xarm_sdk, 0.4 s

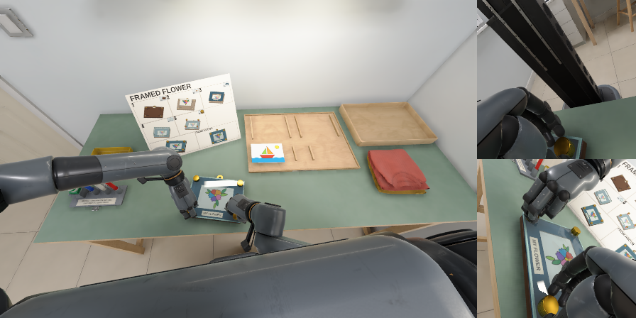R 304 -35 806, 1 0 -100, 79 61 1, 19, tips 16 29 123, 25 67 125, 6 61 122, -13 42 57. L 356 145 807, 0 1 -100, 91 42 1, 20, tips 17 -28 123, 25 -67 124, 6 -64 123, -14 -42 57. Base. Head -9 57. Camera 118 -11 1471, 54 -8 -84, -16 -99 0
right.set_servo_cartesian([304.1, -34.5, 806.4, 179.5, 0.4, 127.4])
right.set_gripper_position(169)
right.move_thumb(15.9, 28.9, 123.2)
right.move_index(25.4, 67.5, 124.9)
right.move_middle(5.6, 61.4, 122.1)
right.move_ring(-13.4, 41.8, 57.2)
left.set_servo_cartesian([355.8, 144.8, 807.0, 179.6, -0.6, 115.0])
left.set_gripper_position(181)
left.move_thumb(16.9, -28.4, 122.8)
left.move_index(25.4, -66.8, 123.6)
left.move_middle(5.6, -63.9, 123.1)
left.move_ring(-13.5, -42.4, 56.7)
base.move(0.0, 0.0, 0.0)
head.move(-8.9, 57.1)

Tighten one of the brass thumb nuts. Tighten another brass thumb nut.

right.set_servo_cartesian([302.8, -33.9, 807.2, 179.6, 0.4, 174.3])
right.set_gripper_position(274)
right.move_thumb(16.9, 23.1, 123.2)
right.move_index(25.6, 71.2, 124.6)
right.move_middle(5.6, 68.4, 123.1)
right.move_ring(-13.4, 39.8, 63.2)
left.set_servo_cartesian([358.8, 146.0, 808.0, 179.9, -0.6, 162.3])
left.set_gripper_position(257)
left.move_thumb(16.8, -23.4, 123.0)
left.move_index(25.3, -69.3, 124.0)
left.move_middle(5.6, -68.8, 123.4)
left.move_ring(-13.5, -41.4, 61.7)
